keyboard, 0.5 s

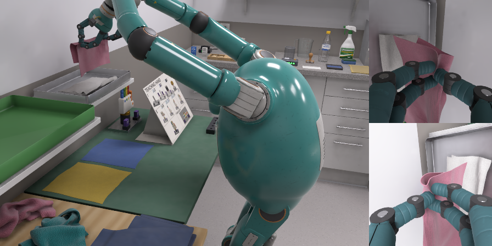R -308 251 1602, -62 76 19, 73 65 -22, 0, tips 0 -3 141, 12 9 144, -12 2 145. L -355 255 1424, -61 77 18, -74 -64 23, 0, tips 0 12 142, 12 -2 142, -12 3 145. Base. Camera 776, 1 36 93, 100 -3 0

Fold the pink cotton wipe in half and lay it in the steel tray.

R> a17 f1 w5 i1 q1 j1 L> a18 w5 i1 j2
